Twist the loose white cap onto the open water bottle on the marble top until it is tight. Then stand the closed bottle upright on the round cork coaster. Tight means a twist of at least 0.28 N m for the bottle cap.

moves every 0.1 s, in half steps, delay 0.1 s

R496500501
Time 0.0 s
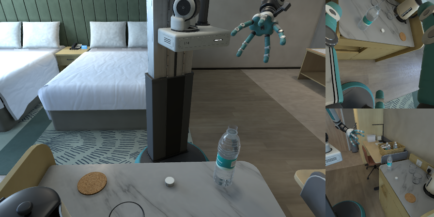C529 R587539453456553428422517560158t500410647i585472647m553573647r447573647l415472647e549428526

R488502498501502496500t500504500i496501500m498497500r502497500l504501500
R476506486499508492500t500507500i493502500m496494500r504494500l507502500
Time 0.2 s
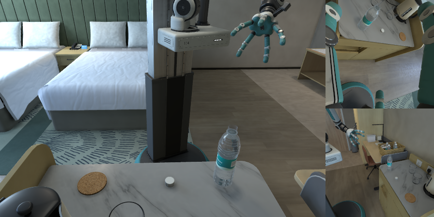C529 R586539453456553428423518561158t500411647i585472647m552572647r448572647l415472647e548428526

R461510469498514488500t500510500i491503500m494492500r506492500l509503500
R450514459497518483500t500510500i490503500m494492500r506492500l510503500
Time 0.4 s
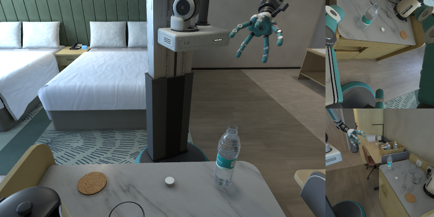C529 R582540449454555430426521564150t500417647i578474647m549567647r451567647l421474647e547427525

R437518451497522479500t500509500i490503500m494492500r506492500l510503500
R426522445496526475500t500506500i490504500m494491500r506491500l510504500
